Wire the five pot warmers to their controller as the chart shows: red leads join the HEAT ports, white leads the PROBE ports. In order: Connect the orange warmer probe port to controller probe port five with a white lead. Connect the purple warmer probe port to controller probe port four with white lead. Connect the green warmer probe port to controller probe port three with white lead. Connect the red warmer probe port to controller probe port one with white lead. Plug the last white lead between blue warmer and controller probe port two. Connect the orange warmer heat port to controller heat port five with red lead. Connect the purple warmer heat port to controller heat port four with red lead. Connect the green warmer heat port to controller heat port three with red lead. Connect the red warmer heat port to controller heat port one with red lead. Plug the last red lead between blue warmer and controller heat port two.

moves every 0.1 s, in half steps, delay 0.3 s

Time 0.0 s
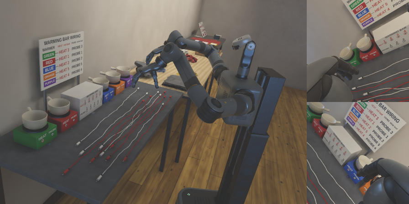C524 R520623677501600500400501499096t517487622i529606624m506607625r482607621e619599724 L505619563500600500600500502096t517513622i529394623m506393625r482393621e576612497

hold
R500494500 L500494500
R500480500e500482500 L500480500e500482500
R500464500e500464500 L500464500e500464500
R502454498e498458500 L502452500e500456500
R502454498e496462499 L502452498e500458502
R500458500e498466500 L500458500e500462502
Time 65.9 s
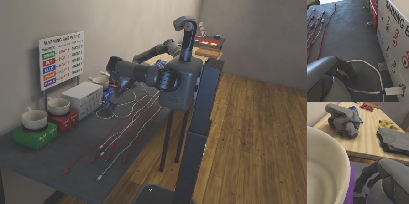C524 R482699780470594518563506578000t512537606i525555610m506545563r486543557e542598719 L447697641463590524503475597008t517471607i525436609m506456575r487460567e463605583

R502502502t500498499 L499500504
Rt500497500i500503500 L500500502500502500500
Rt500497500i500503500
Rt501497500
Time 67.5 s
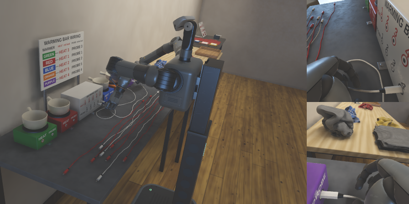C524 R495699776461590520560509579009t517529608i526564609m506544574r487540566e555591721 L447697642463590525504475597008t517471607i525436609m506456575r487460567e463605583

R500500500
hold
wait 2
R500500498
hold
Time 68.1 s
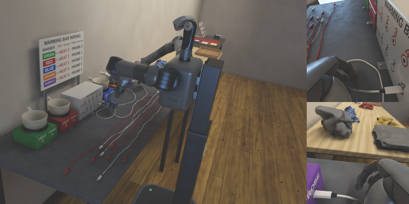C524 R497699775460590520560509580009t517528608i526564609m506544575r487540567e557591721 L447697642463590525504475597008t517471607i525436609m506456575r487460567e463605583

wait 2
R505486497 L503484495
R509472494 L508466489500498500500
R521460488500502500500 L513454476500494500500
R529460479500506500500 L517450458498488500500
R527468477502516500500 L517454446496478501500
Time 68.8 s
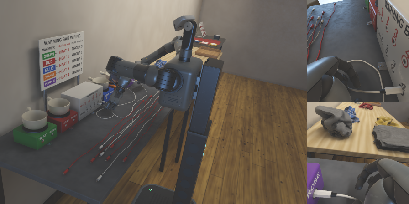C524 R497697775460590520560509580009t517528608i526564609m506544575r487540567e559589721 L447695641463590524504475597008t517471607i525436609m506456575r487460567e463602582

R523480478502528500500 L517462438496468501500
R521488478502534500500 L514472433494462499500
R519492475502534500500 L512478431494462499500
R521492476500534500500 L513484427494462501500
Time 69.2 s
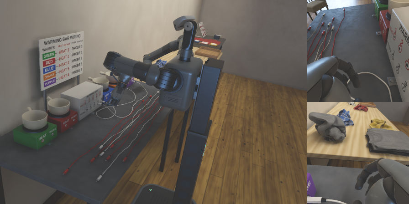C524 R503689771462589524567509574009t517528608i526564609m506544575r487540567e566586720 L451684632459590518492477597008t517471607i525436609m506456575r487460567e459595574

R524492474500534502500 L511488425494462501500
R523494476502534502500 L509492424494462499500
R523498476502534500500 L507498424494462499500
R521500476500534500500 L503504425494462499500
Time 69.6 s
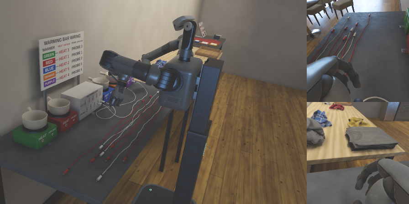C524 R508687766469589534584508554009t517528608i526564609m506544575r487540567e566586720 L454680616456590503465480592008t517471607i525436609m506456575r487460567e456593564

R523500476500534500500 L501506427494462501500
R523500476502534500500 L501508425494462501500
R523502476502534500500e486496499 L503510425494464499500
R523502476502534500500 L501512425494464499500
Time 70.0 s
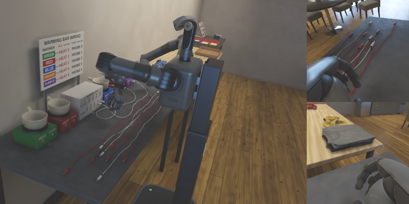C524 R513686761478588542595509531009t517528608i526564609m506544575r487540567e564587721 L456679599458590487441483579008t517471607i525436609m506456575r487460567e454594552

R521504476502534500500 L499512424494462501500
R523508476500534500500 L499512426494462501500e508498442
R523508478500534500500 L501514427494464499500
R522508480500534502500 L500516429494464499500
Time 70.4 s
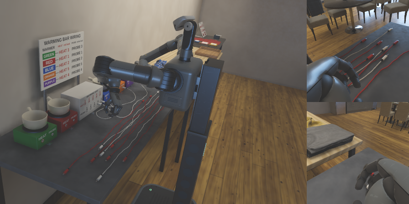C524 R519686756490587548599509505009t517528608i526564609m506544575r487540567e561587721 L456682581463589472421486559008t517471607i525436609m506456575r487460567e455595538

R522510480502534502500 L503522427494464501500
R520512480502534500500 L502526429496464501500
R520514480500534500500 L502526431496464499500
R520516480500534502500 L502526439496472499500
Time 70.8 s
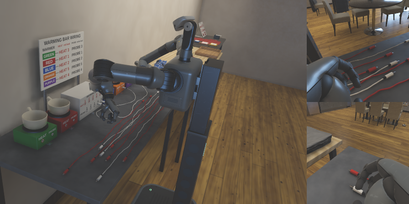C524 R525688750503586551597510476009t517528608i526564609m506544575r487540567e560589721 L457686563474587458406488533008t517471607i525436609m506456575r487460567e457595525

R520518482502530502500 L504524450498482502500
R519516486502518500500 L503518464498492502500
R517512487 L503512474
R510508492 L501506486
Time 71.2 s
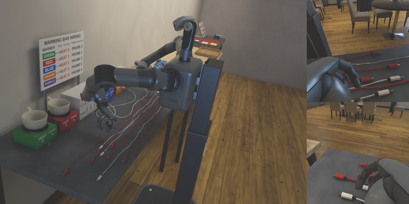C524 R529691746514586549589511455009t517528608i526564609m506544575r487540567e559591721 L458691550483586451402489513008t517471607i525436609m506456575r487460567e461597515

L501502496
hold
hold
R504508511 L498506491500500498500
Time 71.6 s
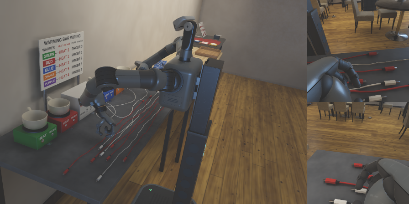C524 R532694744517585549586511451009t517528608i526564609m506544575r487540567e560591721 L459693545484585450401488511008t517471607i525436609m506456575r487460567e462598513

R508518520 L496516481
R511530525 L495524473
R511536527 L495530473498498498500
R508538520 L494530478
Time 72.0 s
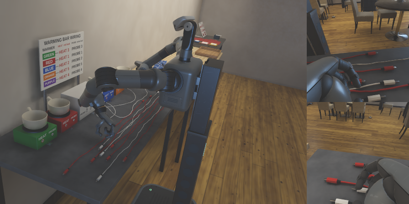C524 R533697747517586549586511451009t517528608i526564609m506544575r487540567e559592722 L458696542485586450401489511008t517471607i525436609m506456575r487460567e462598513

R503536513 L495528485500500500500
R503528507500500500500 L498522491
R502520502 L501518496
R504518501e488506500 L498510500
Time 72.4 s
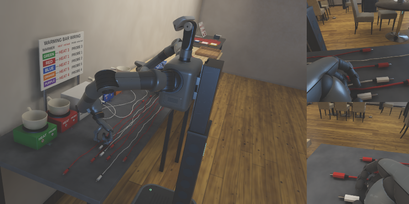C524 R535704751517586549586511451009t517528608i526564609m506544575r487540567e556596722 L457701538486585450401490511008t517471607i525436609m506456575r487460567e463601512

L495502503
L497502505
L499506504
Rr500501501 L500510502
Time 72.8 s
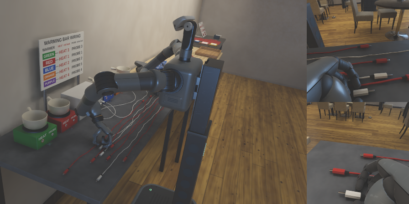C524 R535706750517586548586510450009t517528608i526564609m506544575r487540566e554597722 L457704537486585450401490511008t517471607i525436609m506456575r487460567e462603513

L500512502
Rt500502500i500497500 Lt500497500i500503500
Rt500505500i499495500 Lt500495500i499505500
Rt500504500i499495500
